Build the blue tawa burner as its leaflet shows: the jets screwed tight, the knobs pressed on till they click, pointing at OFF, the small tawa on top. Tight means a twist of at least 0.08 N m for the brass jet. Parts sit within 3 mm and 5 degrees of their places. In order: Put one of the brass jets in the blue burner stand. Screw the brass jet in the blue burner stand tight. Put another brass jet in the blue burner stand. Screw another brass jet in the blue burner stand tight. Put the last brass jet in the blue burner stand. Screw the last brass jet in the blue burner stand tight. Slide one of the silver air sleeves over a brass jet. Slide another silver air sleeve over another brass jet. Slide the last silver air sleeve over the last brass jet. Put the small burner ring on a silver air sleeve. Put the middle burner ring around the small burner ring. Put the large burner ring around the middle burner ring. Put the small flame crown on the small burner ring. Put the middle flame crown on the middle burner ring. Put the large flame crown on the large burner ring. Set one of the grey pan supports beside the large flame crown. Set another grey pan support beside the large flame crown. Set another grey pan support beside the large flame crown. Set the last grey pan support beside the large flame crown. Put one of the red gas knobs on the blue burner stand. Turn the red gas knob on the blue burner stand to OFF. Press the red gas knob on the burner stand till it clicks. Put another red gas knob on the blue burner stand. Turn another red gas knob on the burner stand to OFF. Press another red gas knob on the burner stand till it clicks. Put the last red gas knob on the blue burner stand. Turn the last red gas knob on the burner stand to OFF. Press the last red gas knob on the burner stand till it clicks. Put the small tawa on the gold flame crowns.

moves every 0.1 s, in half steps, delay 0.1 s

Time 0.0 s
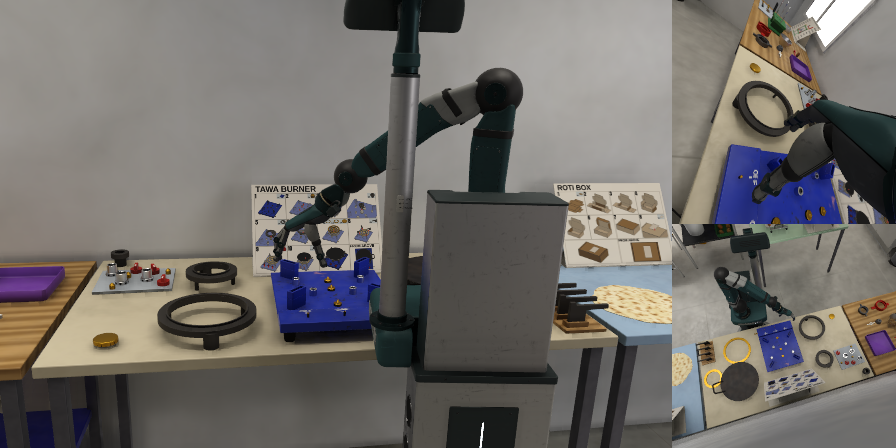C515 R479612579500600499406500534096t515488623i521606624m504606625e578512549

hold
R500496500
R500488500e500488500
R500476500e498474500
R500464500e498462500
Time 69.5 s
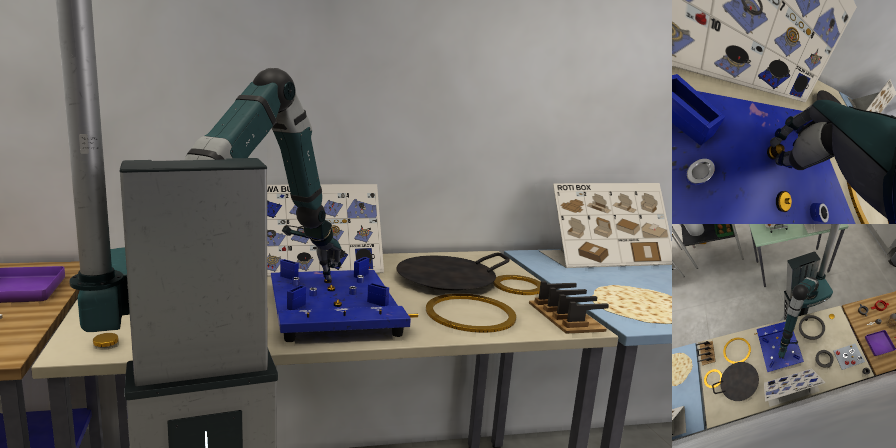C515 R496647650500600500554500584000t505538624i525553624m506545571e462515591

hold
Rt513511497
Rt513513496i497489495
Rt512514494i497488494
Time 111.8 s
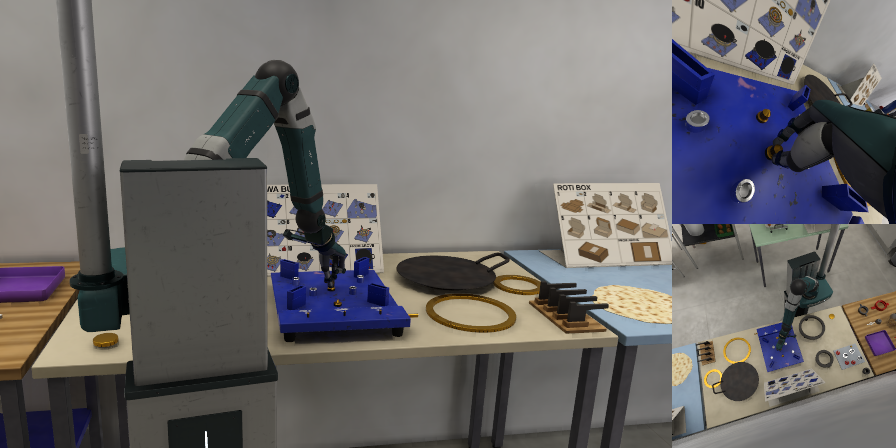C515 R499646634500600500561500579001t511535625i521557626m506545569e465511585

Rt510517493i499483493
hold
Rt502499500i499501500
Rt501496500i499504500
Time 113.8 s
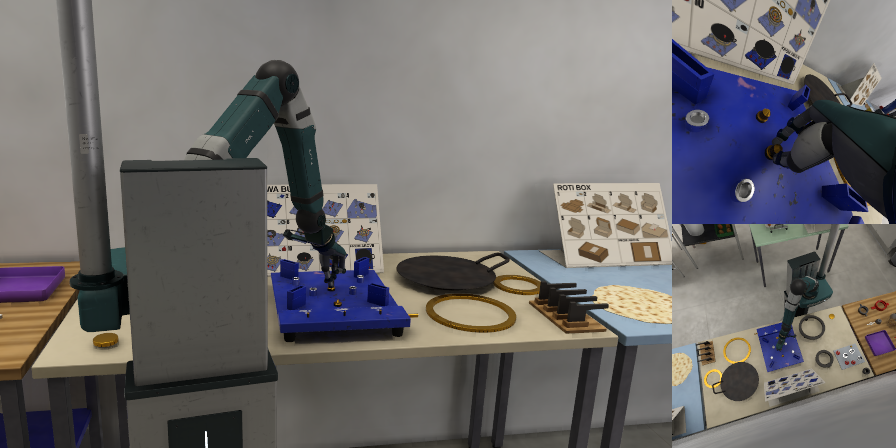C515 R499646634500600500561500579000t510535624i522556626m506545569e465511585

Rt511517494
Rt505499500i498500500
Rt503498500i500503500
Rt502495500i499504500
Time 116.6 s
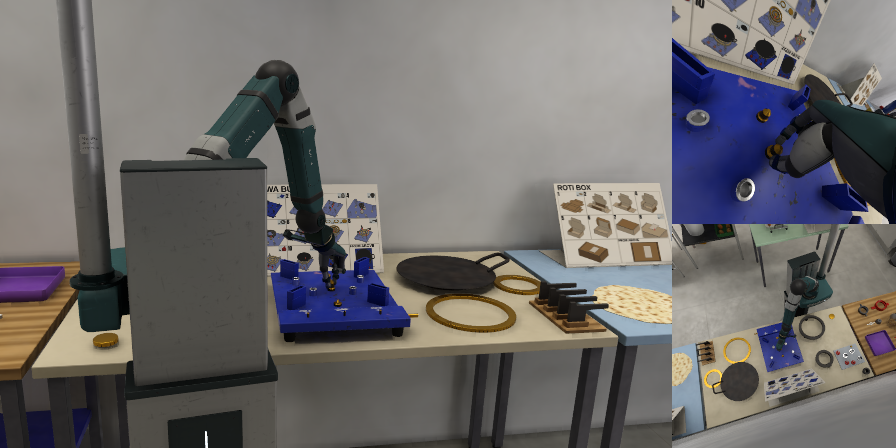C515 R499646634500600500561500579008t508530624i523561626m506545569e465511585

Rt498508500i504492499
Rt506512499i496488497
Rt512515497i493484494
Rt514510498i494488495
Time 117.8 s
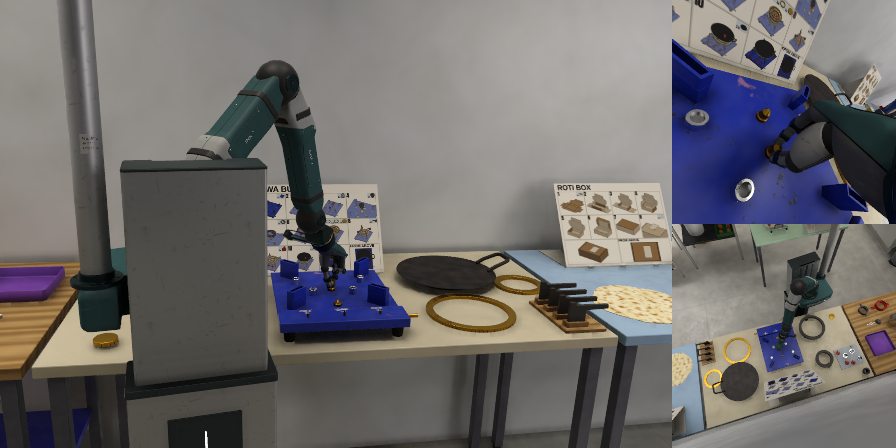C515 R499646634500600500561500579002t516534625i518558626m506545569e465511585

Rt501499500i498500500
Rt500497500i498503500
Rt500495500i499505500
Rt498497499i502503499
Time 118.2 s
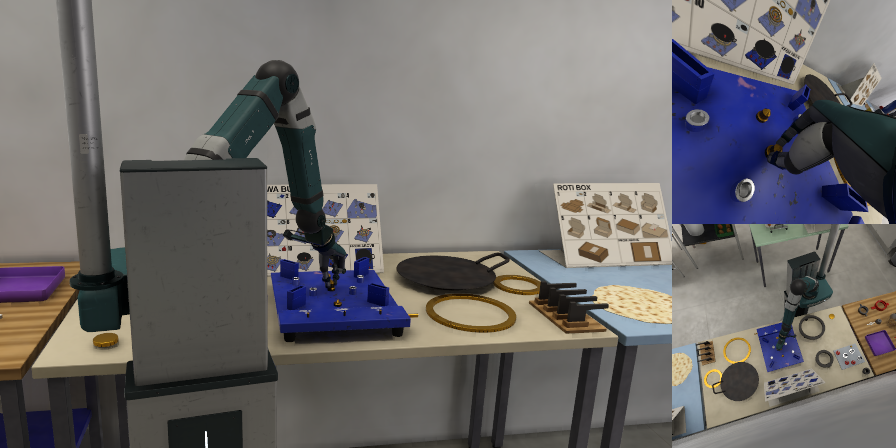C515 R499646634500600500561500579006t517532624i516560626m506545569e465511585

Rt493499500i506501500
Rt488503500i510498500
Rt488505500i510495500
Rt494507499i506493499
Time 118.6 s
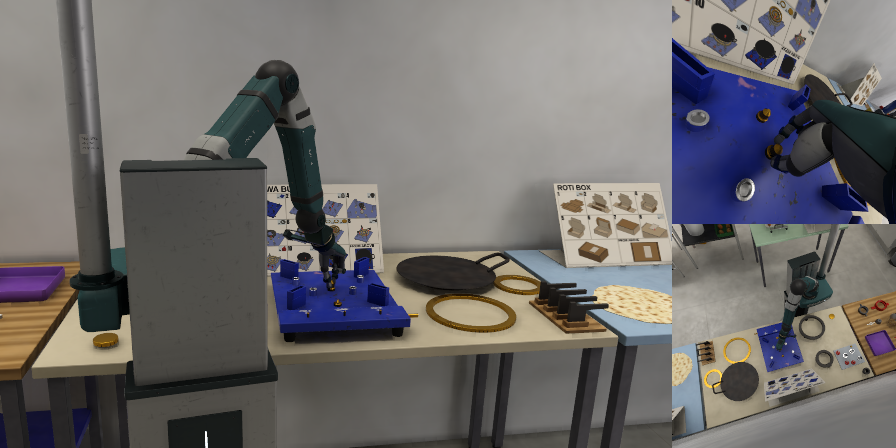C515 R499646634500600500561500579006t506532624i526560626m506545569e465511585

Rt503510499i499490498
Rt510514498i494485496
Rt512515497i493484495
Rt513509498i495488496
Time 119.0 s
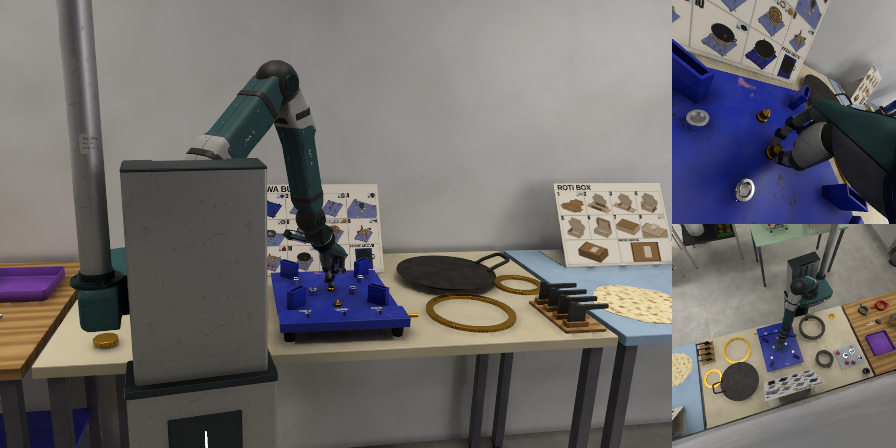C515 R499646634500600500562500579000t507538624i526554626m506545569e465511585

Ri495488495
Rt512511496i495488494
Rt512513495i495487493
hold
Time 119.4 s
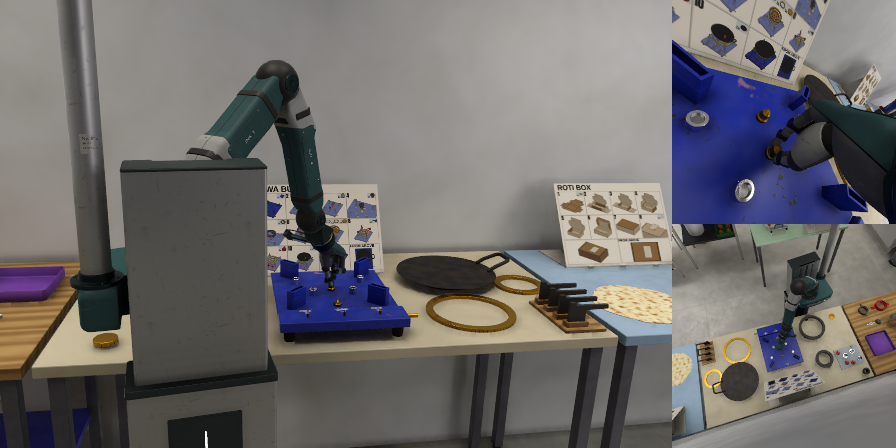C515 R499646634500600500561500579000t509536624i523556626m506545569e465511585

Rt511516494i497485493
hold
hold
Rt508518493i501483494
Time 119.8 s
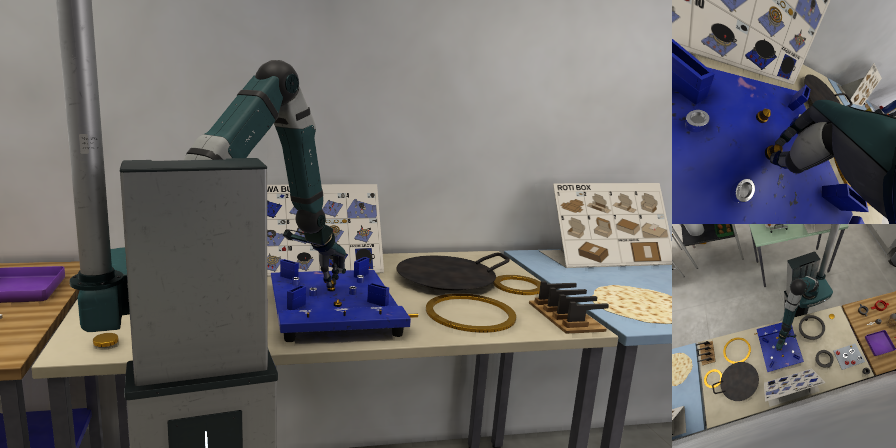C515 R499646634500600500561500579003t514534624i517558626m506545569e465511585

Rt503498499i499502500
Rt502495500i499504500
Rt500495500i500504500
Rt495497500i504502500
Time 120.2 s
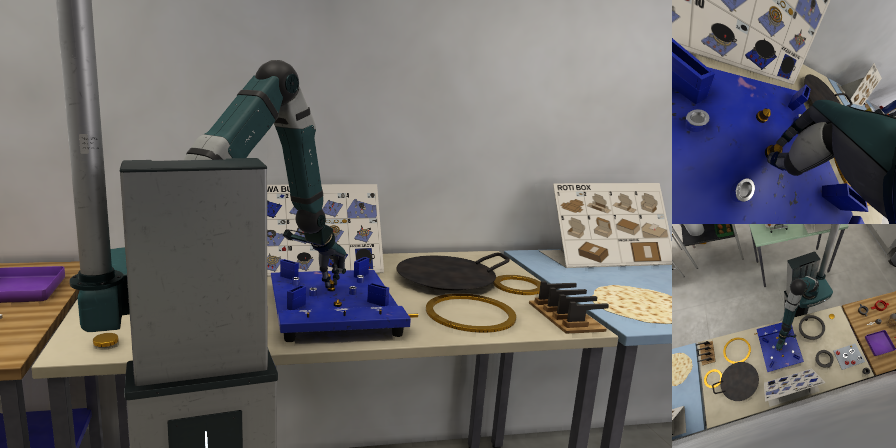C515 R499646634500600500561500579008t517530624i516561626m506545569e465511585

Rt490501500i509499500
R500500500t487505500i511496500
Rt491507500i508494500
Rt499509499i502492498
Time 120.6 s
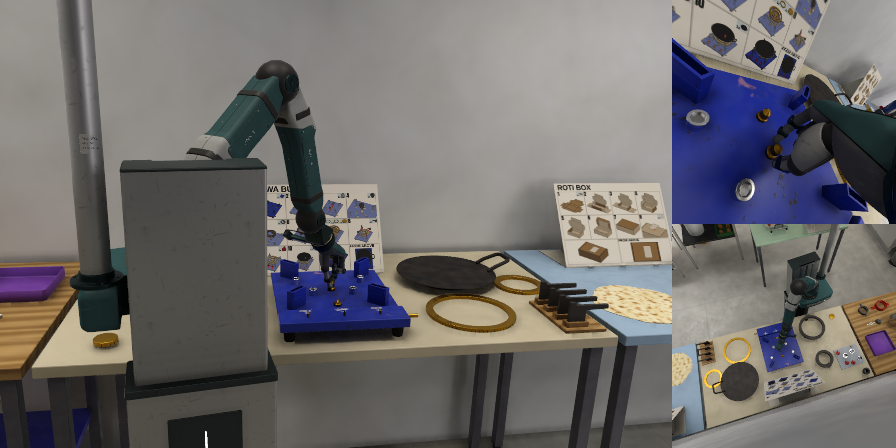C515 R499646634500600500561500579006t506532624i526560626m506545569e465511585

Rt508513498i496487496
Rt512515496i493484494
Rt513509498i494488496
hold
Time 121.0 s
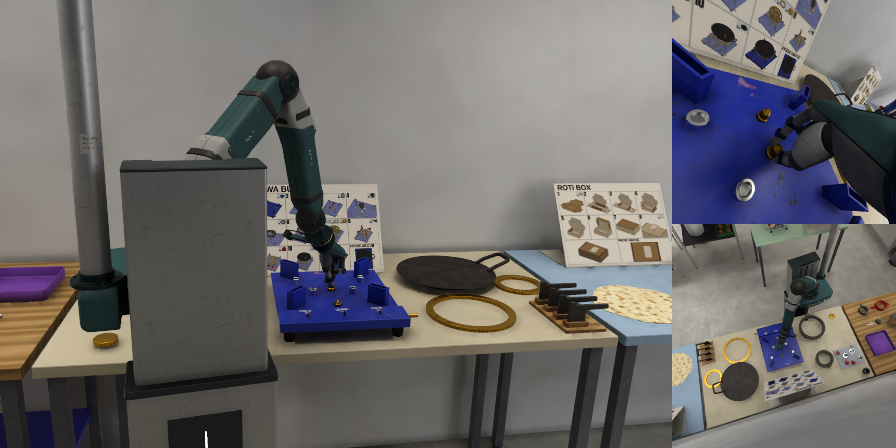C515 R499646634500600500562500579000t507538624i525555626m506545569e465511585

Rt512510497
Rt512512496i496487494
Rt512513495i496486493
Rt512514494i496485493
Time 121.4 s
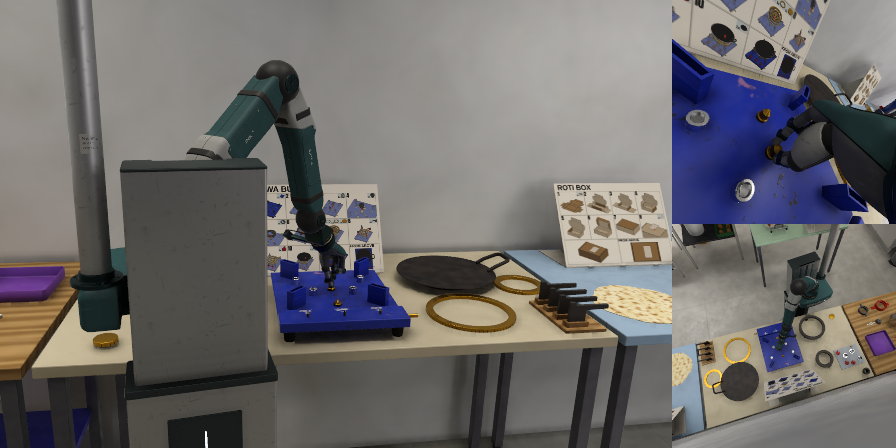C515 R499646634500600500561500579000t509536624i523556626m506545569e465511585

Rt511515494i496484493
Rt511516494
Rt510517494
Rt504499500i500501500
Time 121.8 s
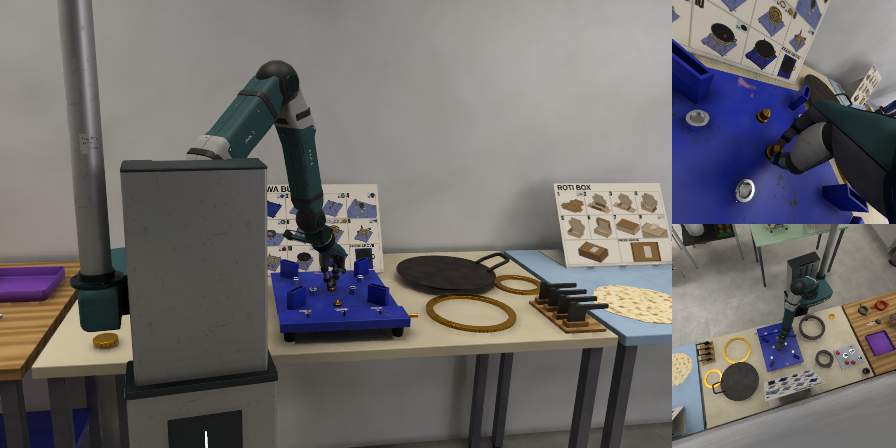C515 R499646634500600500561500579003t514534624i516558626m506545569e465511585

Rt503496500i500504500
Rt502495500i500504500
Rt498497500i502503500
Rt492500500i507500500
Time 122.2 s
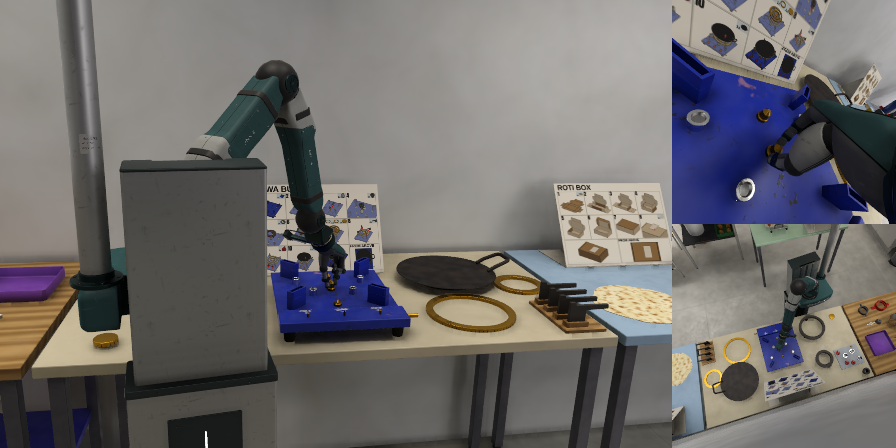C515 R499646634500600500561500579009t516529624i516562626m506545569e465511585

Rt488504500i511497500
Rt489506500i510495500
Rt496507499i505493499
Rt505511498i498489497
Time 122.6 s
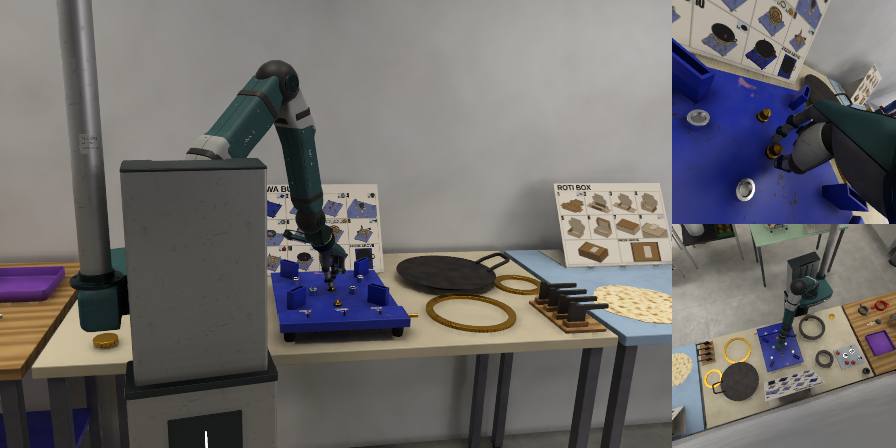C515 R499646634500600500561500579004t504533624i527559626m506545569e465511585

Rt511515497i493484495
Rt513510499
Rt513509498i495488495
Rt512511497i495488495
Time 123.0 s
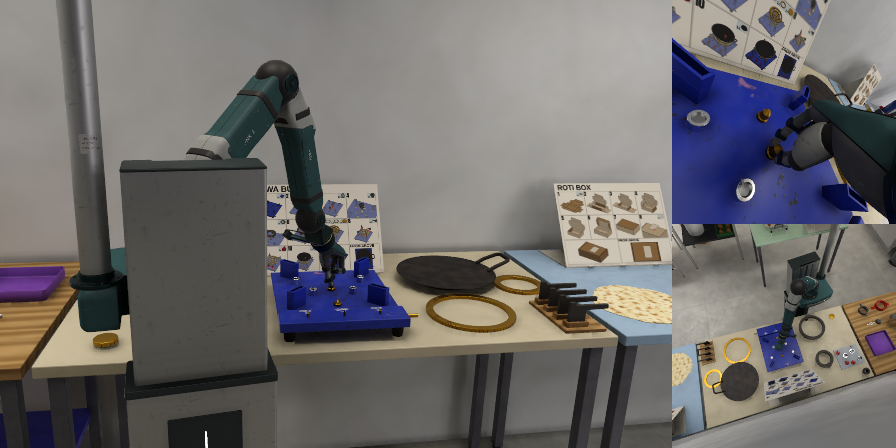C515 R499646634500600500561500579000t509536625i525554626m506545569e465511585

Rt512512496i495487494
Rt511514495
Rt510515494i496485493
Rt509516494
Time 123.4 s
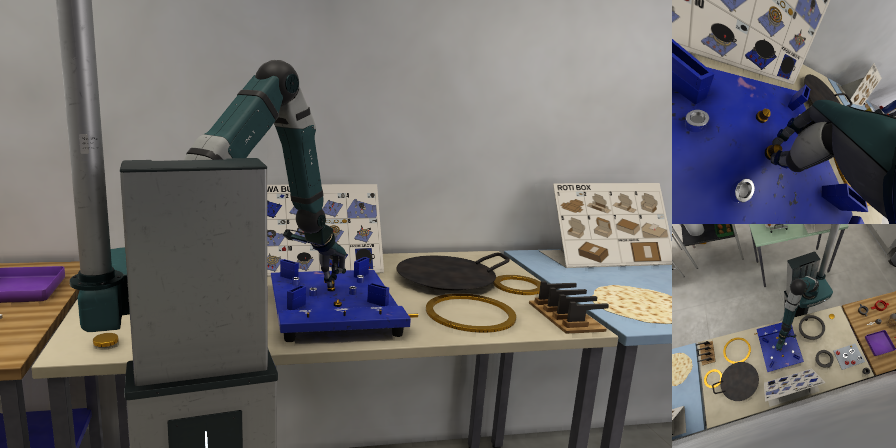C515 R499646634500600500561500579002t513534625i522557626m506545569e465511585

Rt508517493
hold
Rt500500499i499500500
Rt500497500i499502500
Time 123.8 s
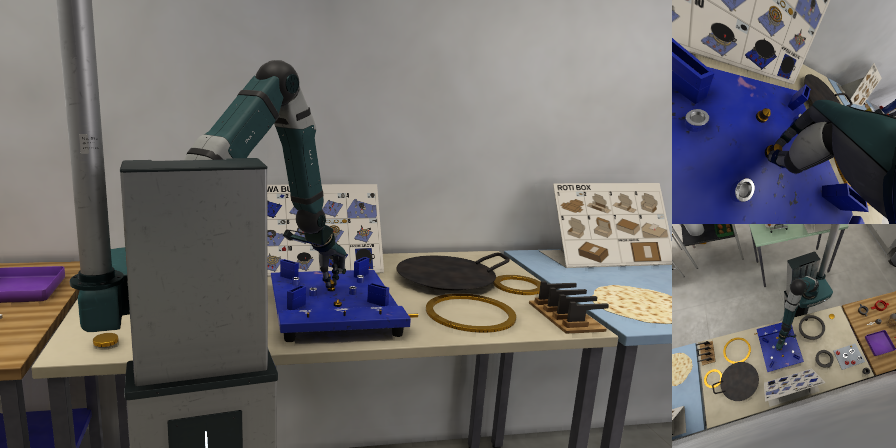C515 R499646634500600500561500579003t518533624i516558626m506545569e465511585

Rt500495500i499504500
Rt499497500i501503500
Rt494498500i505502500
Rt489502500i510498500
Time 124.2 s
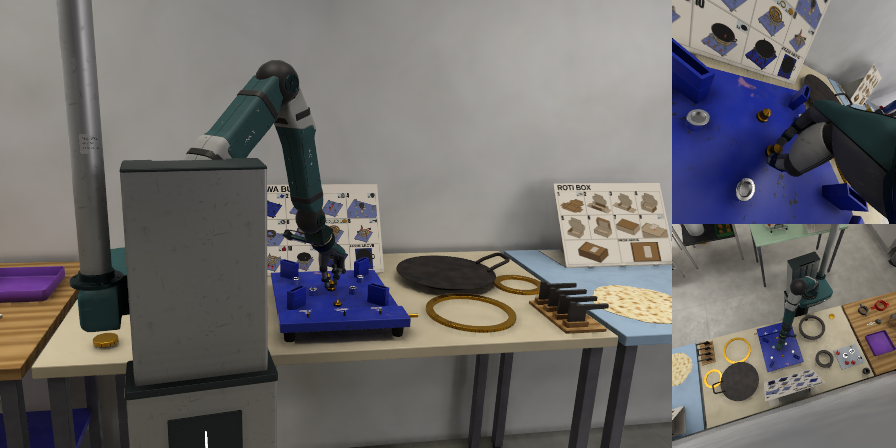C515 R499646634500600500561500579009t515529624i517562626m506545569e465511585

Rt488505500i511495500
Rt492507499i507494499
Rt501510499i500491498
Rt509514498i494486496
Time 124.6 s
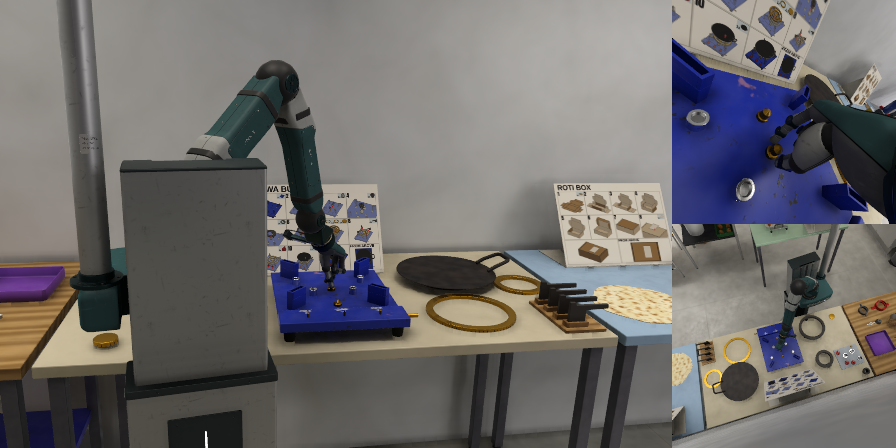C515 R499646634500600500561500579000t505536624i527556625m506545569e465511585

Rt512515497i493484494
Rt513509498i495488495
Ri495488495
Rt512511497
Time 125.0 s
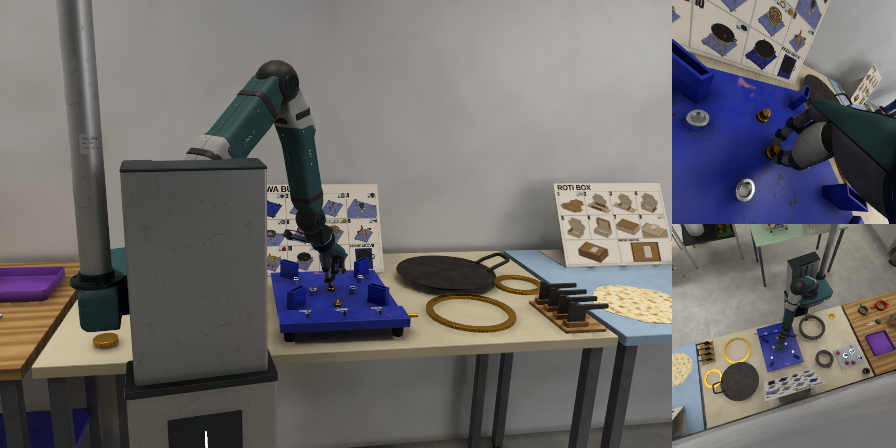C515 R499646634500600500562500579000t508537624i525555626m506545569e465511585

Rt512512496i495487494
Rt512514494
Rt512515494i497485493
Ri498484493
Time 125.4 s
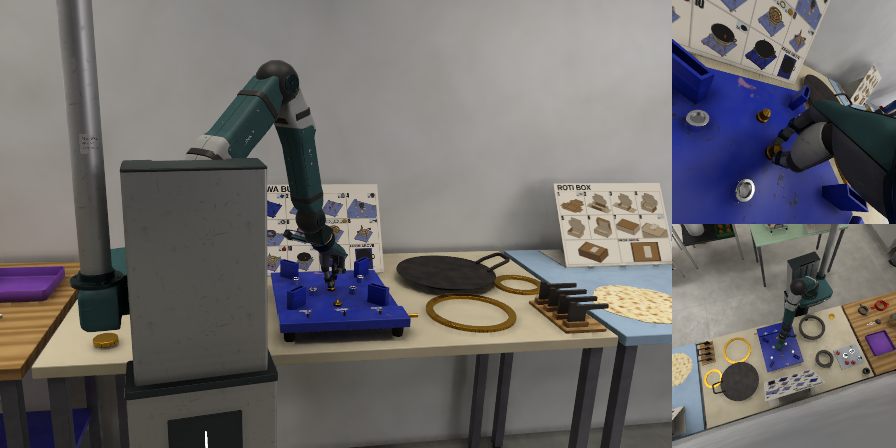C515 R499646634500600500561500579001t511535624i521557626m506545569e465511585

Rt509517494
Ri499483493
Rt504498500i497501500
Rt504495500i498504500
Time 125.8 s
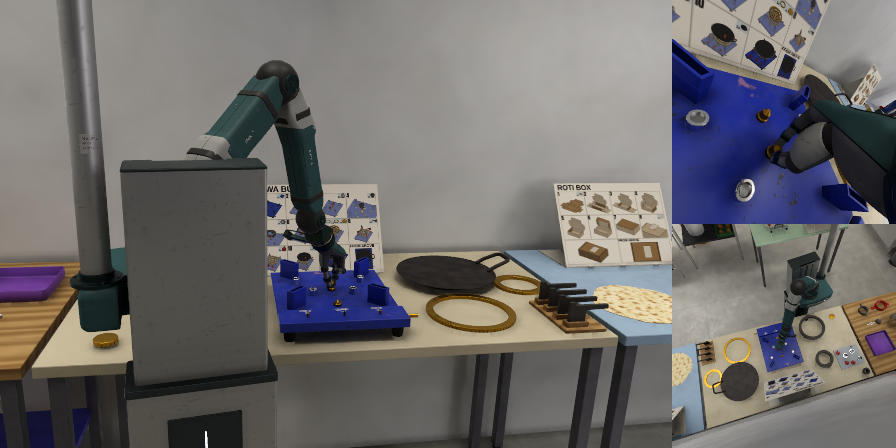C515 R499646634500600500561500579004t515533624i516559626m506545569e465511585

Rt502495500i500504500
Rt496497499i503503499
Rt491501500i508500500
Rt488504500i511496500
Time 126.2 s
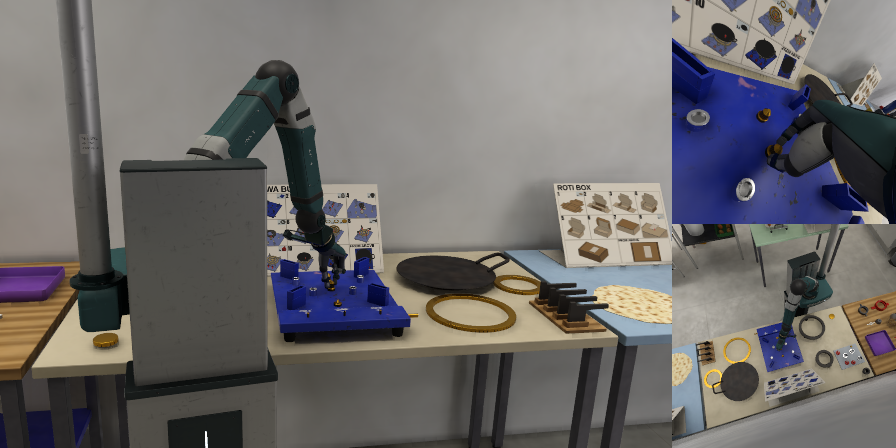C515 R499646634500600500561500579010t515529624i518562625m506545569e465511585

Rt490506500i510495500
Rt497508499i503492499
Rt506512498i496488497
Rt512515497i493484495
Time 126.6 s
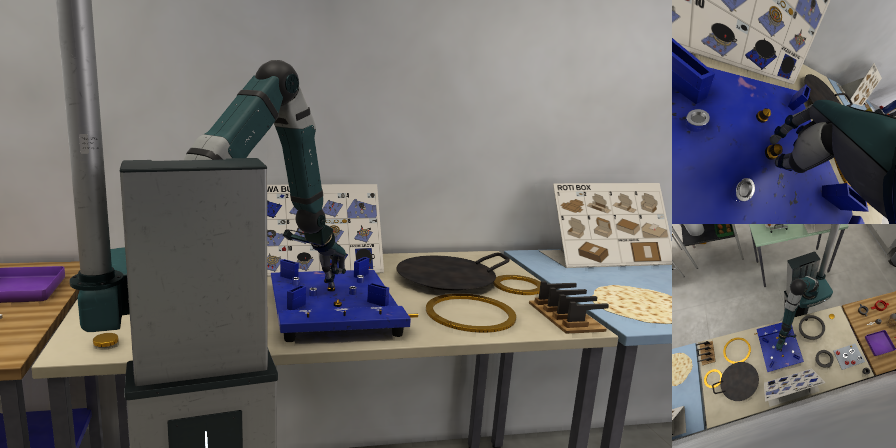C515 R499646634500600500561500579000t506537624i527555625m506545569e465511585

Rt513510498i494488495
hold
Rt512510497i495488495
Rt512512496i495487494
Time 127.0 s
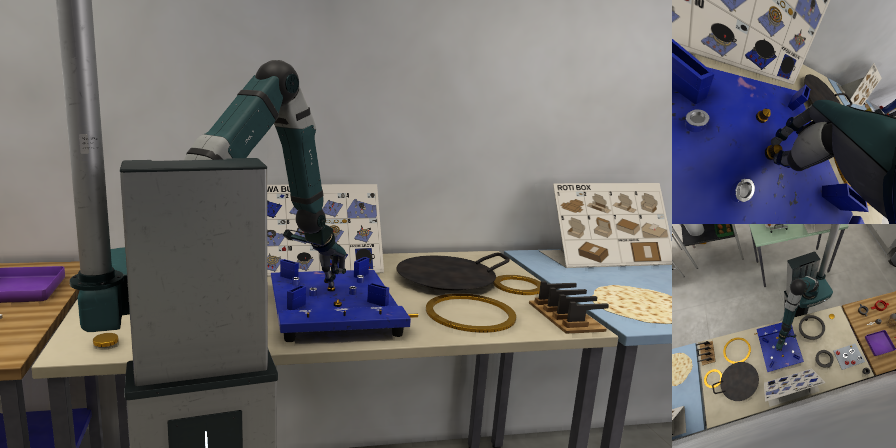C515 R499646634500600500562500579000t509537624i524555626m506545569e465511585

Rt512513495
Rt511515494i496485493
Rt511516494
hold
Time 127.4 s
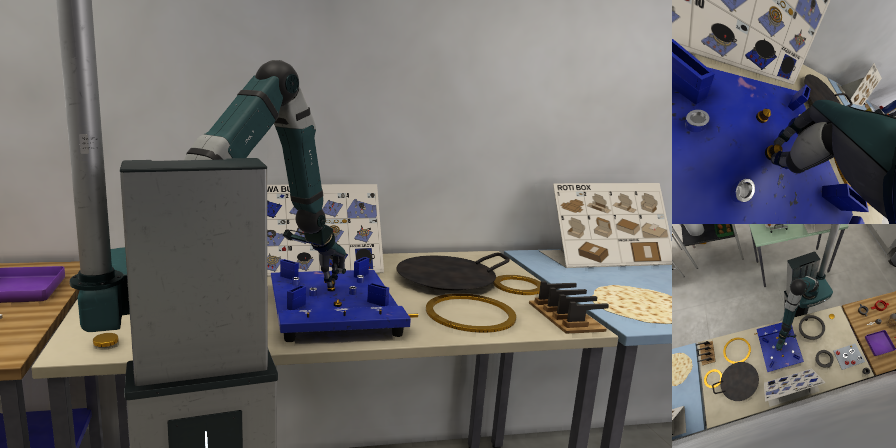C515 R499646634500600500561500579002t512535624i519558626m506545569e465511585

hold
Rt503500500i499500500
Rt502497500i499503500
Rt501495499i498504499
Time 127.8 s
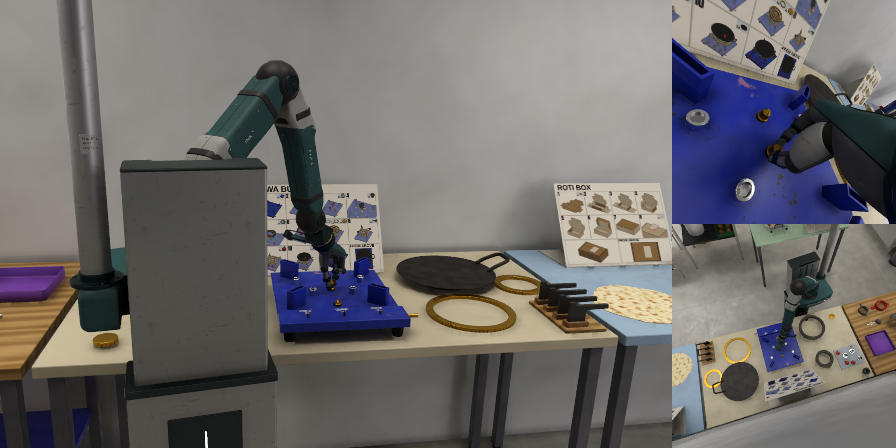C515 R499646634500600500561500579005t516533625i516559626m506545569e465511585

Rt498497499i501503499
Rt493499500i506501500
Rt489503500i511498500
Rt489505500i511495500
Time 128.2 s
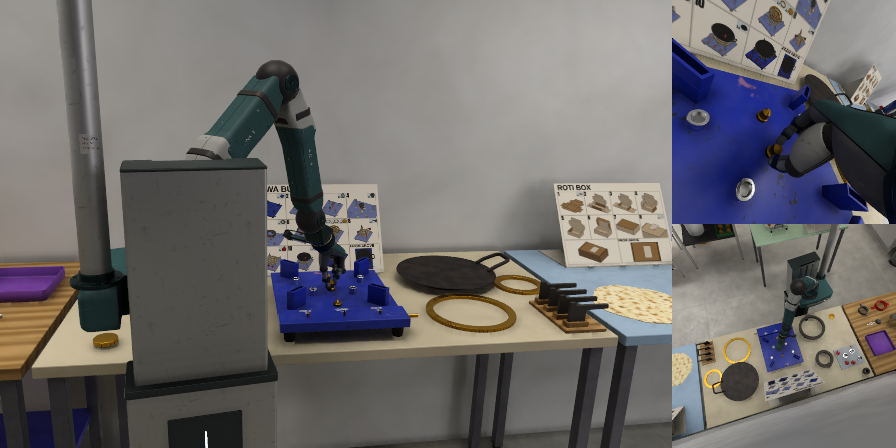C515 R499646634500600500561500579009t512530624i520562625m506545569e465511585

Rt494507500i506493500
Rt502510499i498490498
Rt510514497i493485495
Rt512515496i493484494
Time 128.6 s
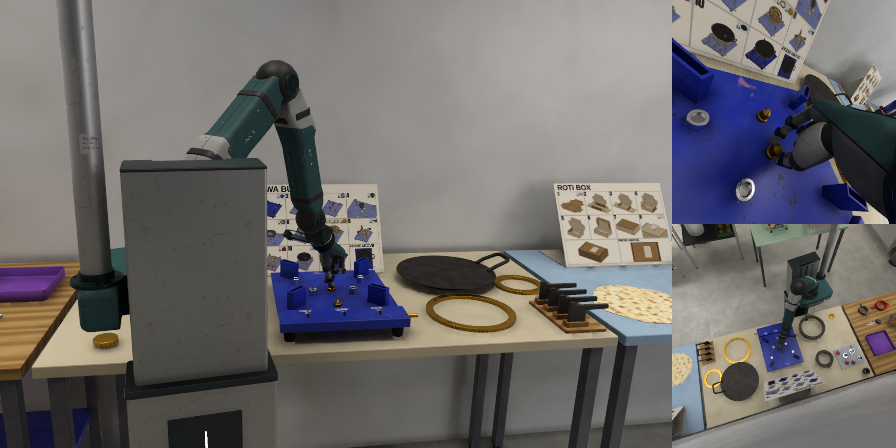C515 R499646634500600500561500579000t506538624i527555625m506545569e465511585

Rt513509498i495488496
hold
Rt512511497i495487495
Rt512513496i495486494
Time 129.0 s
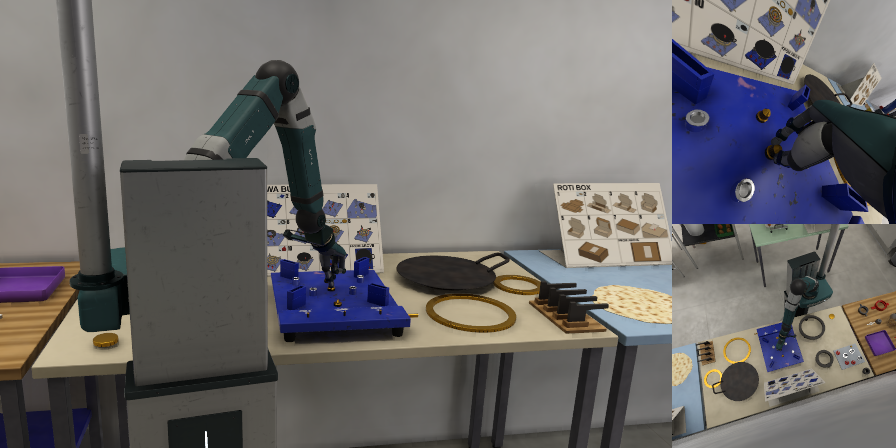C515 R499646634500600500562500579000t509536624i524556626m506545569e465511585

Rt512514495i496485493
Rt511515494
Rt511517493i499484493
Ri499483493
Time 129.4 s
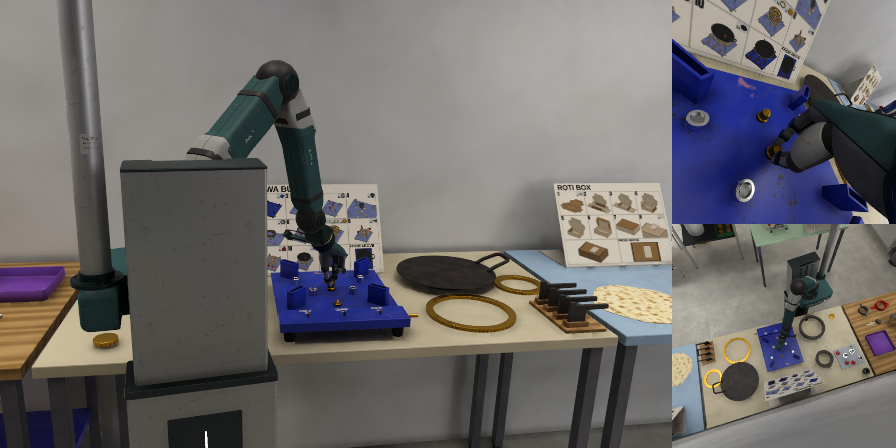C515 R499646634500600500561500579002t512534624i520558626m506545569e465511585

hold
Rt504498500i497502500
Rt503495500i498505500
Rt501496499
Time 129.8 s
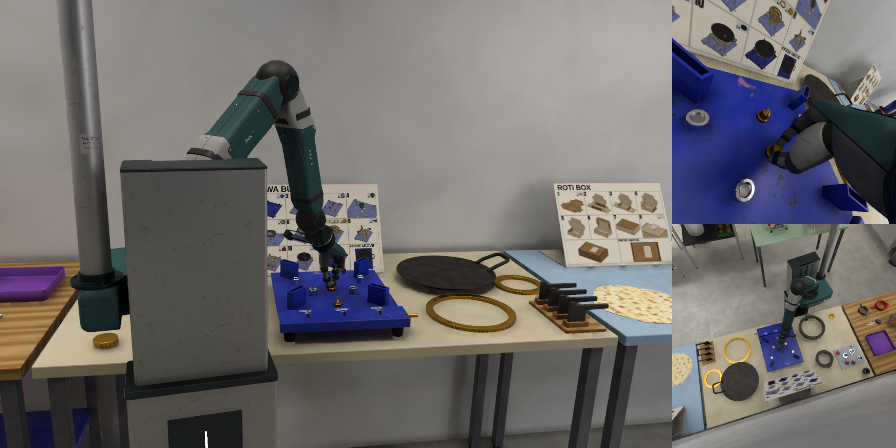C515 R499646634500600500561500579006t517532624i516560626m506545569e465511585

Rt495497499i504502499
Rt490501500i509499500
Rt488505500i512496500
Rt491507500i508494500
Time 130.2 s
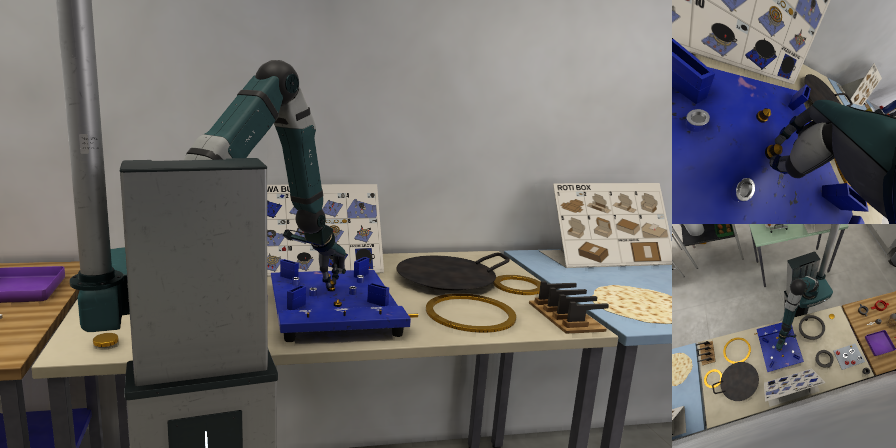C515 R499646634500600500561500579009t510530624i522562626m506545569e465511585

Rt499509499i501491498
Rt508513498i495487496
Rt512515497i493484494
Rt513509499i494488496
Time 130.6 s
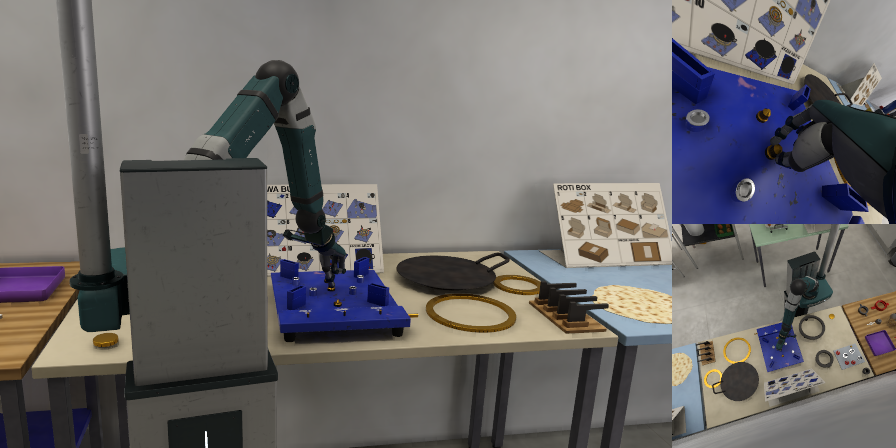C515 R499646634500600500561500579000t506538624i526555625m506545569e465511585

Rt513509498
Rt512511497
Rt512512496i497487494
Rt512514494i497485493
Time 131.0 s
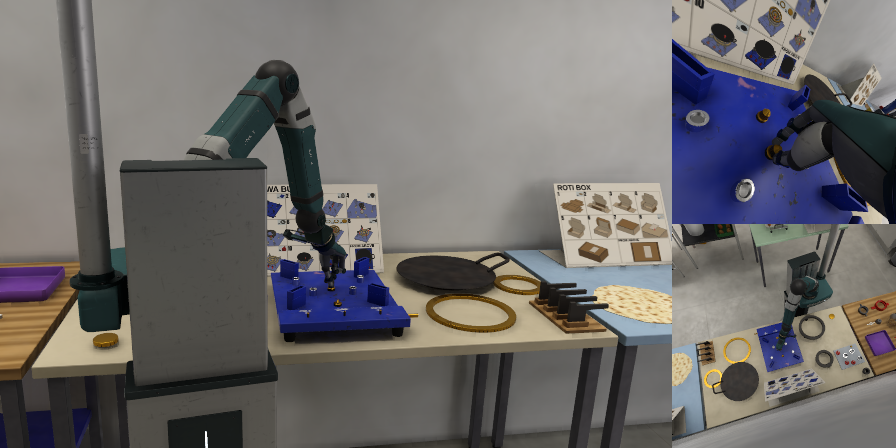C515 R499646634500600500561500579000t509536625i523556626m506545569e465511585

Ri497485493
Rt511516494i497484493
Rt510517494
hold
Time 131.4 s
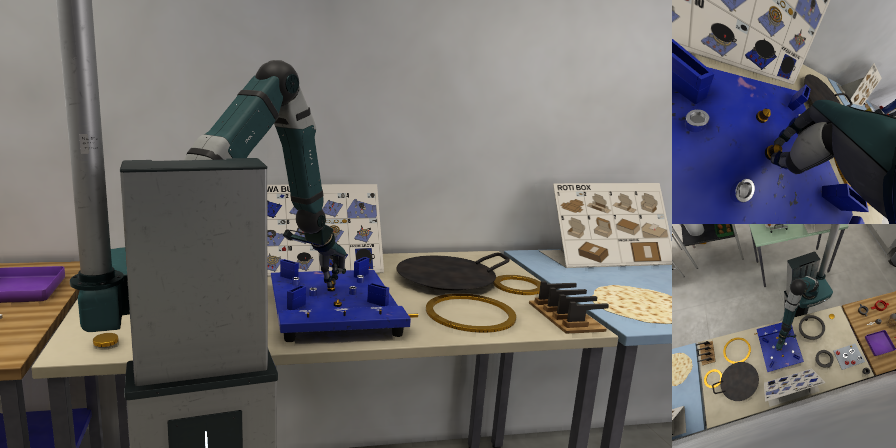C515 R499646634500600500561500579003t513534624i517558626m506545569e465511585

Rt504499500i499501500
Rt503496500i499503500
Rt502495500i499504500
Rt498497499i502502499
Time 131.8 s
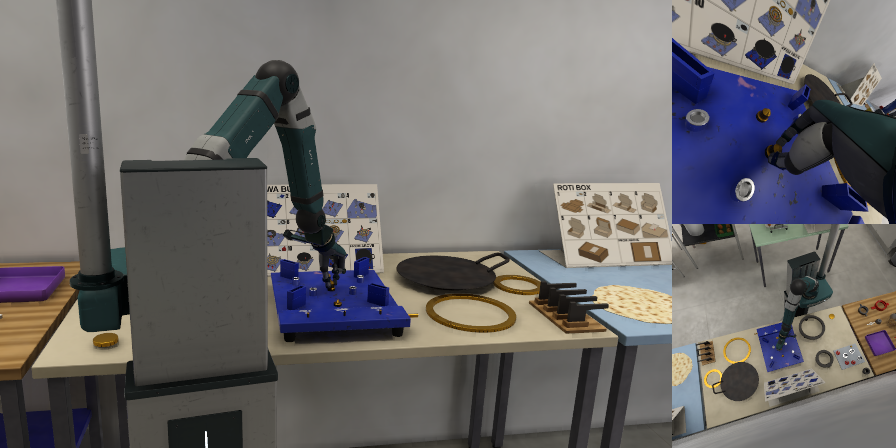C515 R499646634500600500561500579008t517531624i516561626m506545569e465511585

Rt492500500i507500500
Rt488504500i511497500
Rt489506500i510495500
Rt496507499i505493499
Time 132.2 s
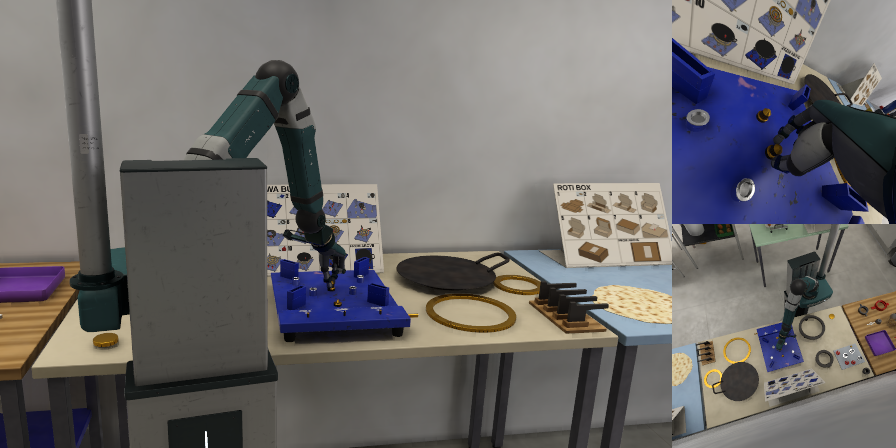C515 R499646634500600500561500579005t505532624i527559626m506545569e465511585

Rt505511498i497489497
Rt511515497i493485495
Rt514510499
Rt513510498i495488496
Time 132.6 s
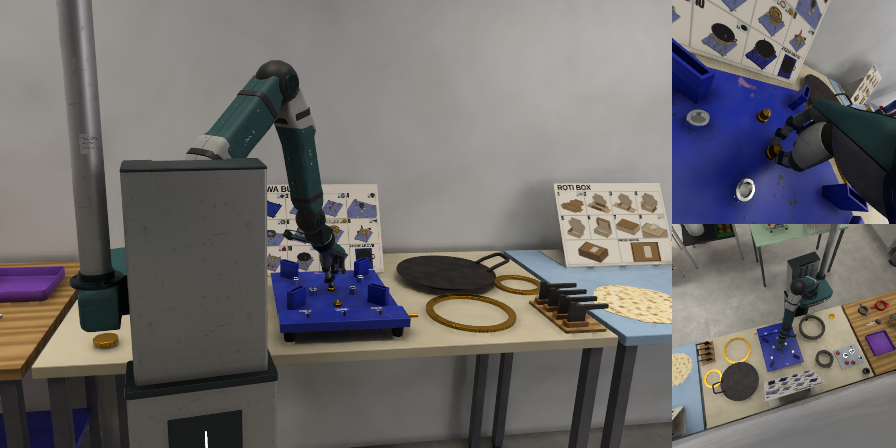C515 R499646634500600500561500579000t507537624i525555626m506545569e465511585

hold
Rt511512496i495487494
Rt511513495i495486493
Rt512514494i496485493
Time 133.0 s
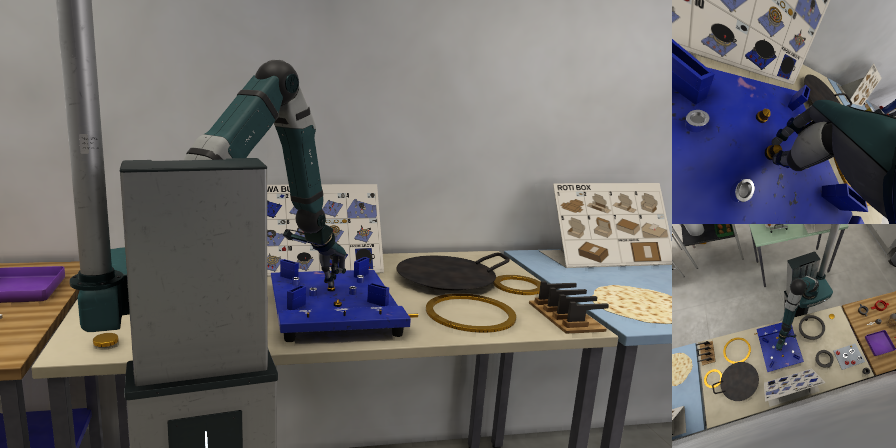C515 R499646634500600500561500579000t509536625i522557626m506545569e465511585

Rt511516494
hold
Rt509518494
Rt505500500i497500500
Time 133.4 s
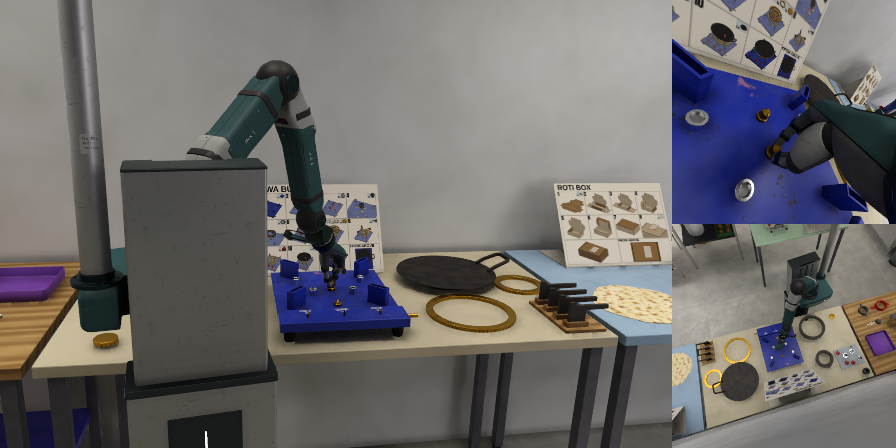C515 R499646634500600500561500579002t513534624i519558626m506545569e465511585

Rt505497500i497502500
Rt504495500i497504500
Rt501496499i500503499
Rt495498499i505501499
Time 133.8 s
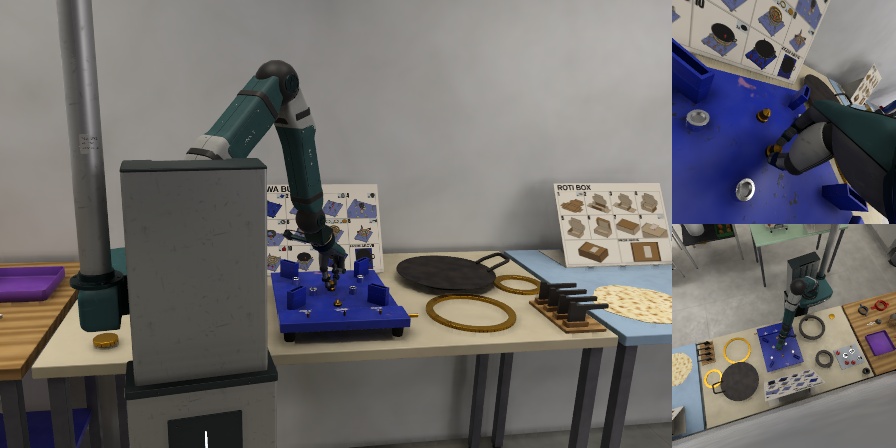C515 R499646634500600500561500579009t517530624i516562626m506545569e465511585

Rt489502500i509498500
Rt488505500i511495500
Rt492507500i507494500
Rt501510499i500491498
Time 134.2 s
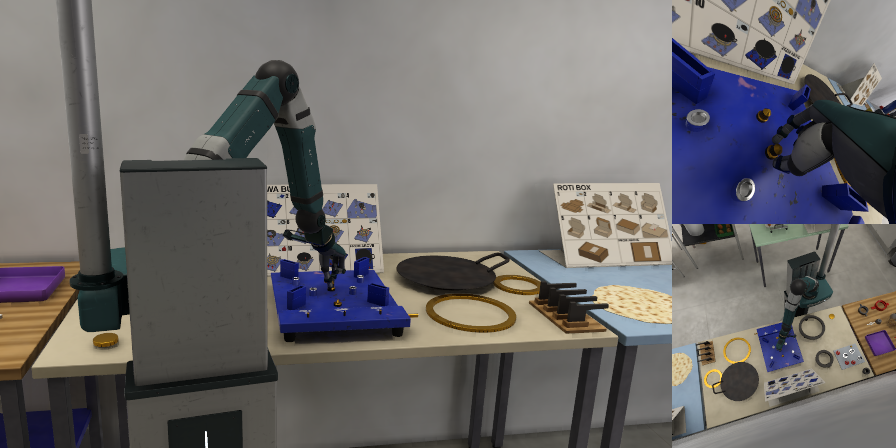C515 R499646634500600500561500579003t504533624i528558626m506545569e465511585

Rt509514498i495486496
Rt512515497i493484494
Rt513509498i494488496
Rt513510498
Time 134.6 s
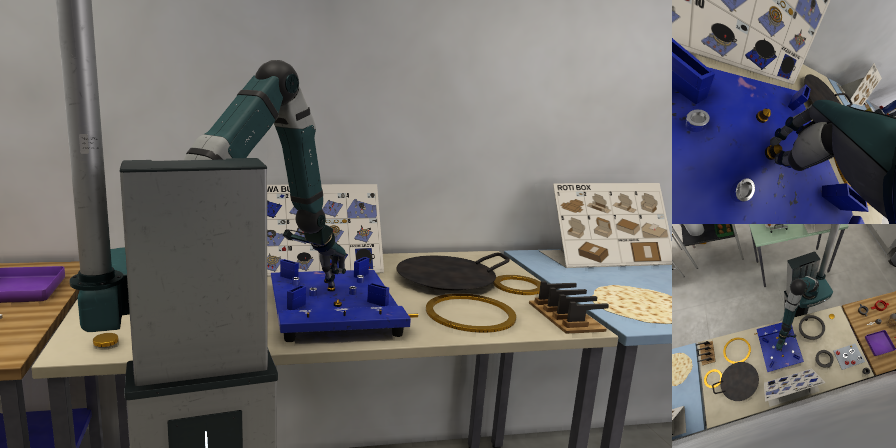C515 R499646634500600500561500579000t507537624i525555626m506545569e465511585

Rt512511496i495487494
Rt512513496
Rt512514494
Rt511515494i497485493
